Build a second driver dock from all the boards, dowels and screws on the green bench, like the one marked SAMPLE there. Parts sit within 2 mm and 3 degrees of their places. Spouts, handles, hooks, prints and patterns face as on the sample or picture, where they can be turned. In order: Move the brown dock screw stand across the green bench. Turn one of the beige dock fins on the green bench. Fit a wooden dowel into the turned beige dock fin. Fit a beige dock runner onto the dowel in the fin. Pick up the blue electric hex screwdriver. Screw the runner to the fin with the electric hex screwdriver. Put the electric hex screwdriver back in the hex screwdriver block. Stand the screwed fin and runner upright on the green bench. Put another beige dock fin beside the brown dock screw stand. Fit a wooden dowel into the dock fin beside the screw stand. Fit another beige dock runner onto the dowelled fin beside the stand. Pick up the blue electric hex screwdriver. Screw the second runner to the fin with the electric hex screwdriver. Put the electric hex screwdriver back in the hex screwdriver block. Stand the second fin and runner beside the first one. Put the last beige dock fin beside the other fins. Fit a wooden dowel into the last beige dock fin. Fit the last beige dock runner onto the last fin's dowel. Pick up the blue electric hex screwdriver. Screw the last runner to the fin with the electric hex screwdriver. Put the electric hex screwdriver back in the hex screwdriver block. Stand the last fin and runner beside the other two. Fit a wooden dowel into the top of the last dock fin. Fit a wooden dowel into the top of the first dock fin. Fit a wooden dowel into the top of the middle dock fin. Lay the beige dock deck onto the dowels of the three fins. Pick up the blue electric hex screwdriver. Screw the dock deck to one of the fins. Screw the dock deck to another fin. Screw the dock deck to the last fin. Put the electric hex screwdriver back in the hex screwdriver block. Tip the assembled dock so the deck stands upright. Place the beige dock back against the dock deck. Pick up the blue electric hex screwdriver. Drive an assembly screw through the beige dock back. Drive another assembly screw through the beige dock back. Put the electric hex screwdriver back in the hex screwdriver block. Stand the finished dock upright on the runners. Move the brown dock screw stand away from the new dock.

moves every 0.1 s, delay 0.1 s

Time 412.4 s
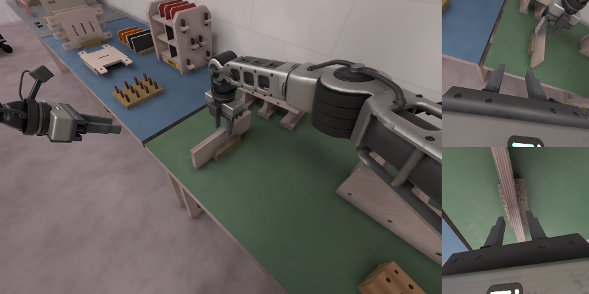C550 R500614363500600500571500430042e542543307 L431583340559563550573485433042e375558244 E500550

R500512501
R500507501
hold
hold
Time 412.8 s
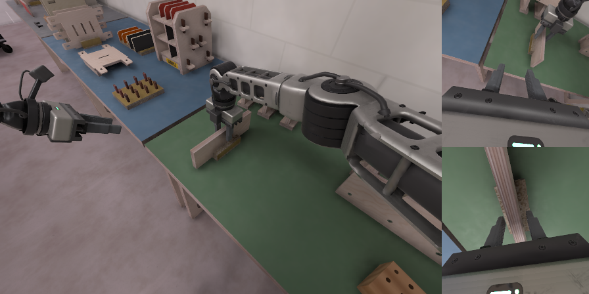C550 R501618364500600500570500429042e540545306 L431583340559563550573485433042e375558244 E500550

hold
hold
R500500500500500500460
R500500500500500500460
R500500500500500500473
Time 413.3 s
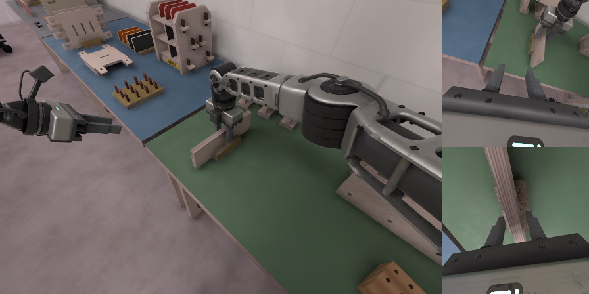C550 R501618364500600500571500429017e540545306 L431583340559563551573485433042e375558244 E500550

hold
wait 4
R500499500
R500495500
R500488500
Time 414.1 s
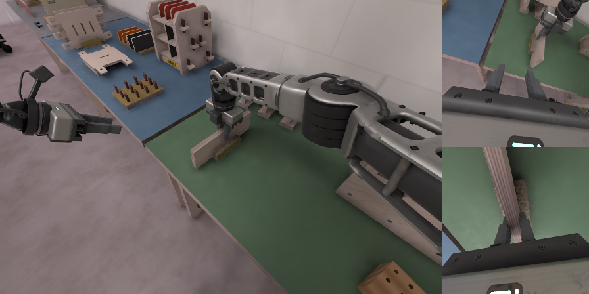C550 R501618363500600500571500429017e541544306 L431583339559563550573485433042e375558244 E500550

R500478500
R500470500
R500474500
R500482500
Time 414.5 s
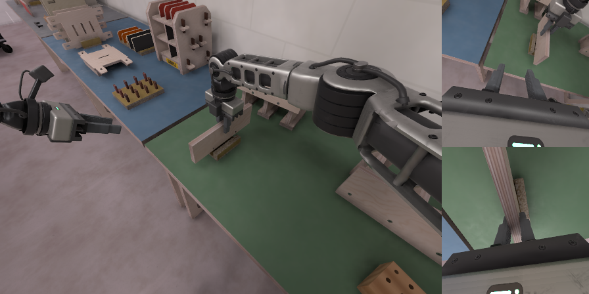C550 R501608364500600500571500429017e545539308 L431583340559563550573485433042e375558244 E500550

R500491500
hold
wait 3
R499500499
hold
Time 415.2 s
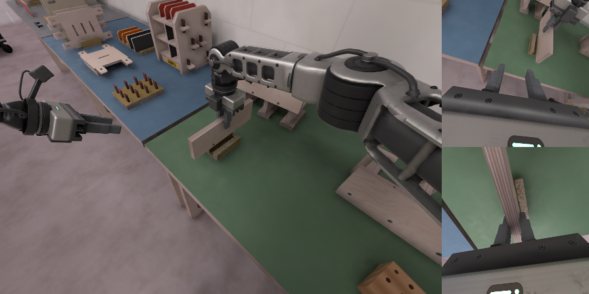C550 R501606364500600500571500429017e545538308 L431583340559563550573485433042e375558244 E500550

hold
hold
R505496498501499500500 L500500500498499502500
R512491495501497499500 L499501500496497504500
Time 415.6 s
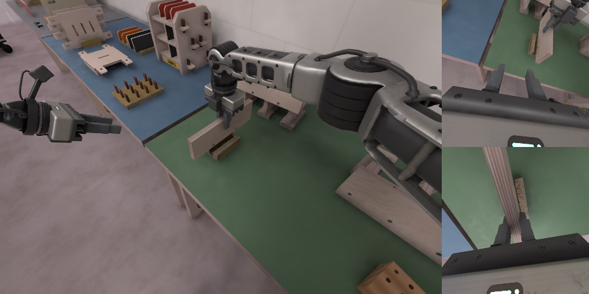C550 R501606363500600500571500430017e547537308 L431583339558564550573485434042e375557245 E500550

R525483491502494499500 L498501499494494507500
R535477487503492500500 L497502499491491510500
R543473484503491500500 L496502499490490511500
R546471482503490499500 L496502500490490511500
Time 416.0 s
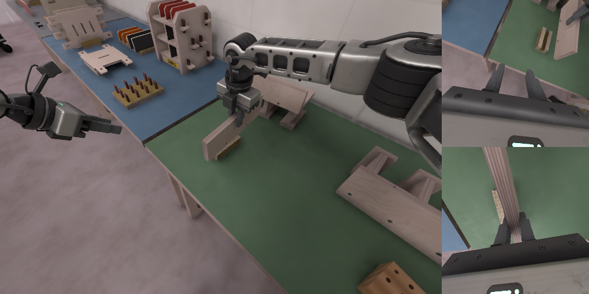C550 R514597358500600505578503438017e567531308 L430584339543576548582488444042e374555250 E500550

R546469482503490499500 L496502499492492508500
R546469482503490499500 L498501499495495506500
R546469482503490499500
R546469482503490499500 L500500500
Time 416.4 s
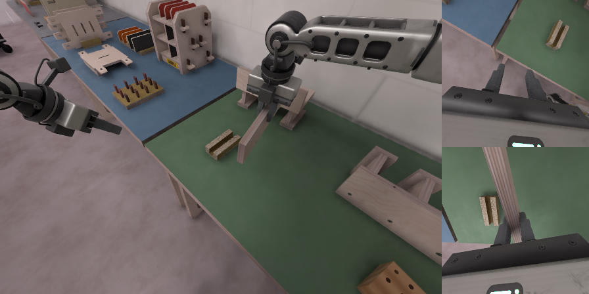C550 R534585350501600510586504450017e589523300 L429584339532584544587492452042e376556254 E500550

R547469483503489499500
R547470482503489499500e540486467
R546470482504490499500
R545470482504490499500
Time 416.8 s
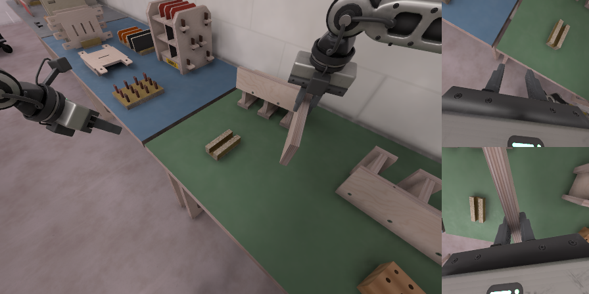C550 R553572343500599515593506464017e607518286 L429585339532584544587492452042e376556254 E500550

R543471484503490499500
R539474486503492499500
R529481489502494499500
R518488493501496499500
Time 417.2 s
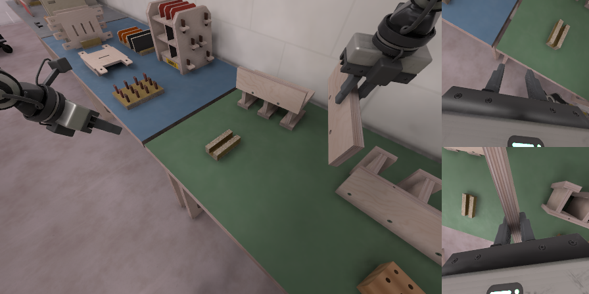C550 R569562337499598519597506476017e617518272 L429585339532584544587492452042e376556254 E500550

R508494497
hold
R500499500
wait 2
B501500495
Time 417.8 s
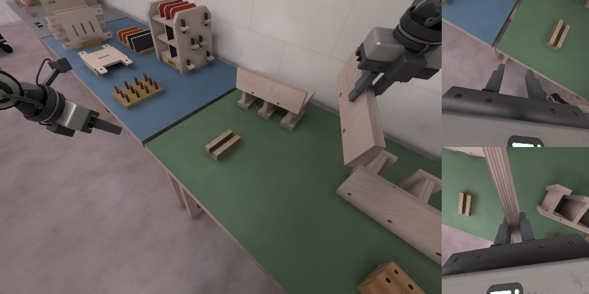C550 R572561336499598520597505478017e618518271 L429585339532584544587492452042e376556254 E500550

B501500487
B502500477
B503500467
L501500500 B504500458
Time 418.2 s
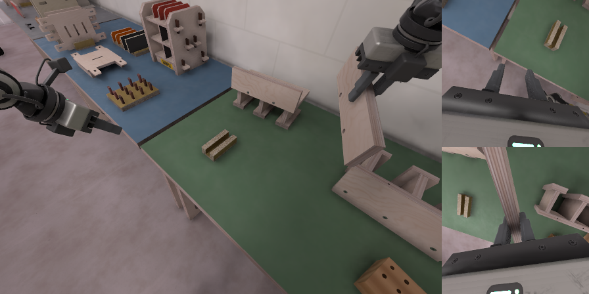C550 R571561336499598520597505478017e619518269 L429585339532584544587492452042e376556256 E500550

R501499500 B505500451
R501499499 B506500443
B507499436
B507499430
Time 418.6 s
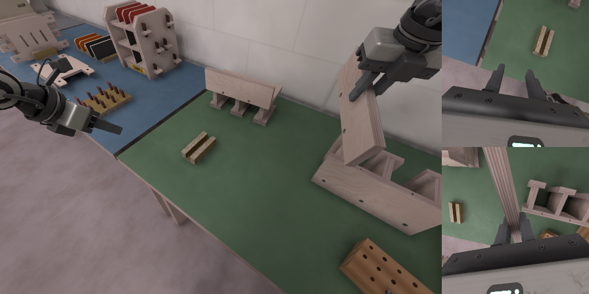C550 R572561336499598520597505478017e620518268 L429585339532584544587492452042e377556258 E500550

L501500501 B507499426
B508500422
B508500419
B508500417
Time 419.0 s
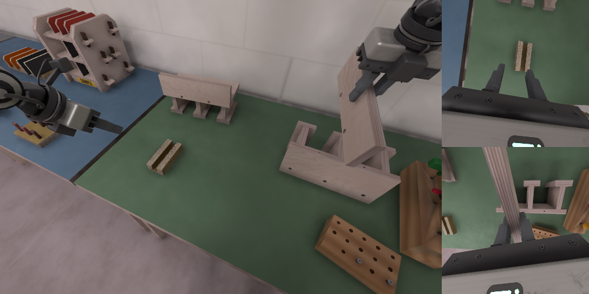C550 R572561336499598520597505478017e620518267 L429585340532584544587492452042e377556259 E500550

R501499499 B508499417
R501499499 B509499418
B508499420
B508500423
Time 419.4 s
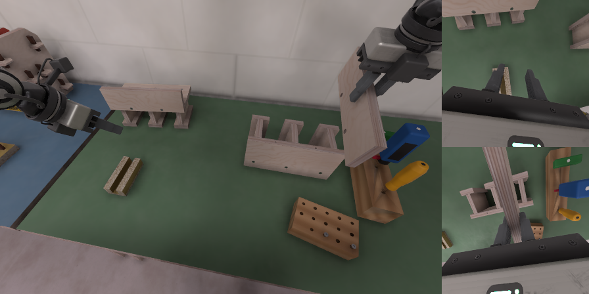C550 R572561336499598520597506478017e620518267 L429585340532584544587492452042e377556259 E500550

L500499499 B507500427
B507499431
B506499437
B506500445
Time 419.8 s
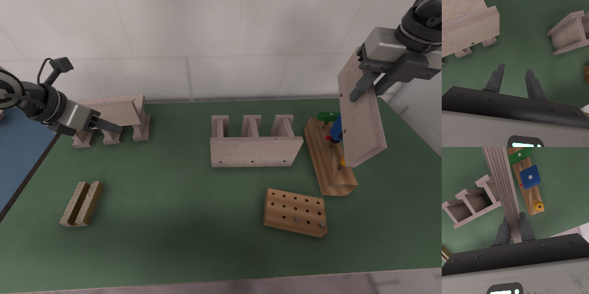C550 R572561336499598520597505478017e620518268 L429585339532584544587492452042e377556258 E500550

R499499500 L499500499 B505500453
B504500461
B503500470
R499499500 B502500480
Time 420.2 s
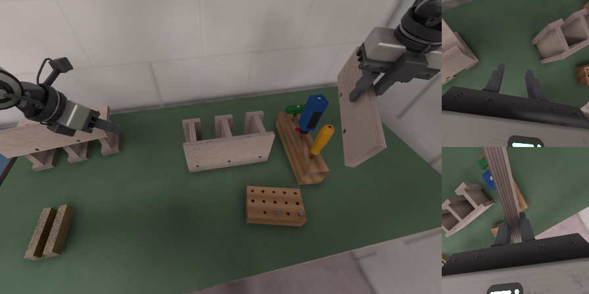C550 R572561336499598520597505478017e619518269 L429585339532584544587492452042e376556256 E500550

B501500489
L498500499
hold
hold
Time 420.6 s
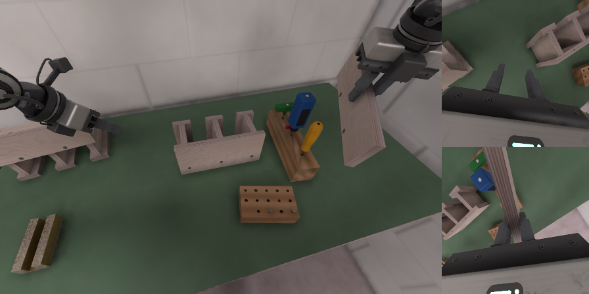C550 R571561336499598520597505478017e618518271 L429585339532584544587492452042e376556254 E500550

hold
hold
R496498500500502501500 L501499499499499498500
R490498501501504502500 L503499499497497496500
R477500504502508504500 L506498498494494493500
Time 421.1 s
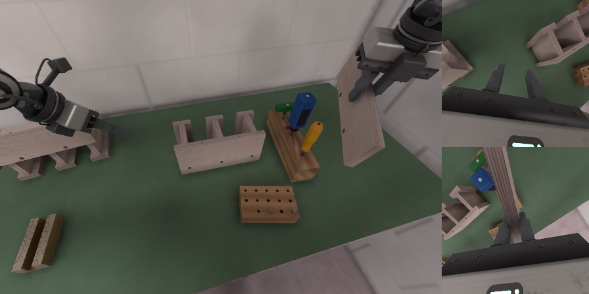C550 R570560336499598520597506476017e618518272 L429584339533584544588490453042e376556254 E500550

R466502505502512506500 L509497498492492491500
R458504506503514508500 L511495497490491488500
R455505507503516509500 L511495497489490487500
R453506507503517509500 L512495497489490487500
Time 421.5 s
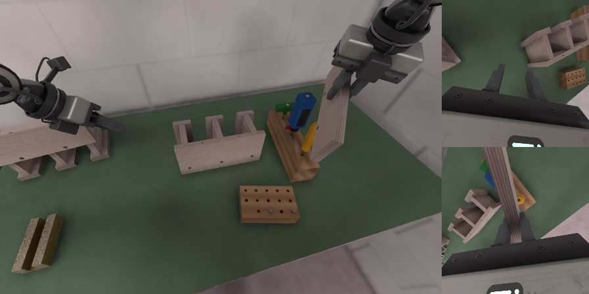C550 R556562338494597524590516459017e613518279 L433583338541583537590471466042e378558257 E500550

R453506508504517509500e481497522 L512495496489490487500
R453506508504517510500e479498522 L512494497490490487500
R454506507503517510500e477498522 L512495497490489487500
R454506507503517510500 L512495497489489487500
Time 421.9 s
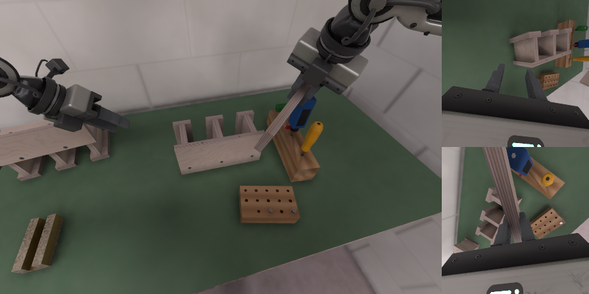C550 R536565342488594531574530439017e603517289 L438581337551580532586451485042e379560258 E500550

R454505508503517509500 L512494497489490487500
R453505508503518509500 L512494497489490487500
R454506508504518509500 L512495497489490487500
R456506507504516509500 L511494498490490487500
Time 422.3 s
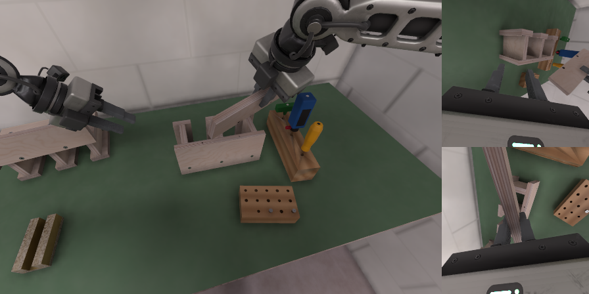C550 R516568345485591539551541424017e590518299 L444578335561574528575435508042e381562259 E500550

R460505506503515509500 L511493498490490487500
R471503505502511507500 L512494497489490487500
R482501503502507504500 L512494498489490487500
R492500501501503502500 L512493498490490487500
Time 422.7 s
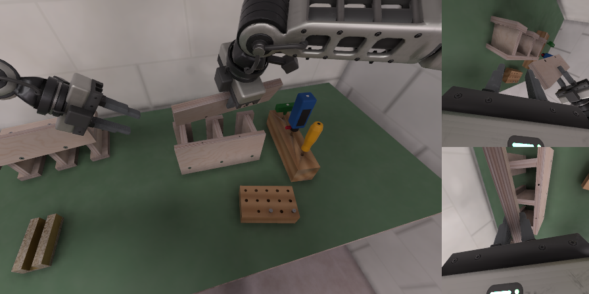C550 R501570348483587546531549418017e580520304 L449576334571565526559425529042e382565258 E500550

L511493498490489487500
L511494498489490487500
L511494498489490487500
L512494498489490487500
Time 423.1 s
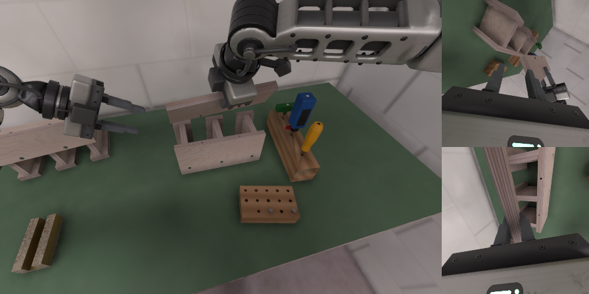C550 R500570348483587546529549418017e579520304 L453573334578555529538421549042e382567256 E500550

L511493498490490487500
L511493499490490487500
L511494499489490487500e504509493
L511494499489489487500e505509493
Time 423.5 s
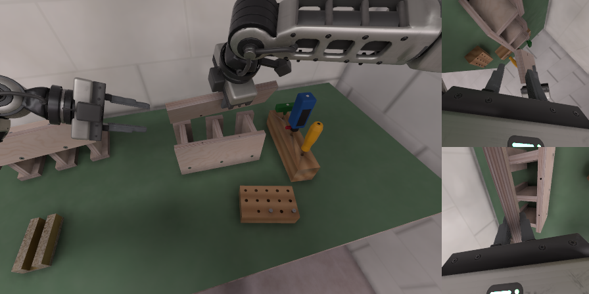C550 R500570348483587546529549418017e579520304 L458570333583545533514425565042e383570253 E500550

L510493499489489487500
L510493499489490487500
L510494499490490487500
L509494499490490488500
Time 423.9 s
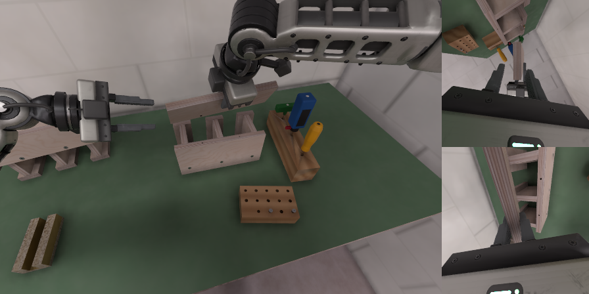C550 R500570348483587546529549418017e579520304 L462568333585534540490437577042e385573250 E500550

L508494499491491489500
L506496499494494492500
L504498500496496495500
hold
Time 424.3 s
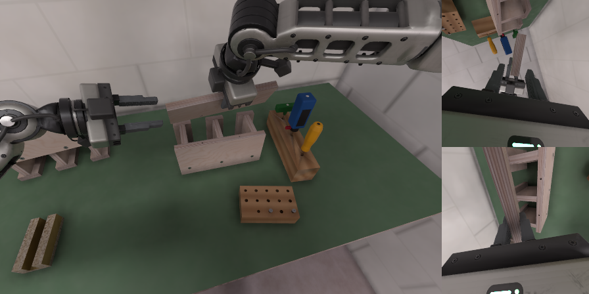C550 R500570348483587546529549418017e579520304 L465566332585527546473449581042e385574248 E500550

hold
hold
L504501502
L508503504
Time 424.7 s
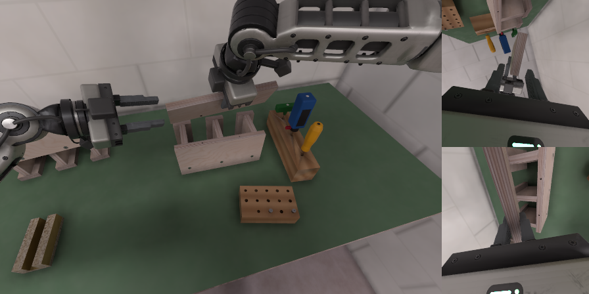C550 R500570348483587546529549418017e579520304 L466566333584527546471450581042e386575248 E500550

L513506508499500499500
L518508512
L520508513
L518507511
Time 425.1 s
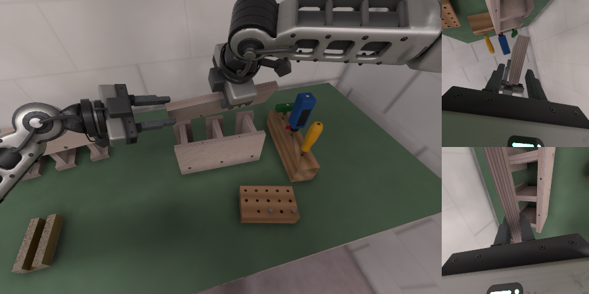C550 R500570348483587546529549418017e579520304 L473568337585526546471451582042e390578254 E500550

L512505507
L506502503
L502501501
hold
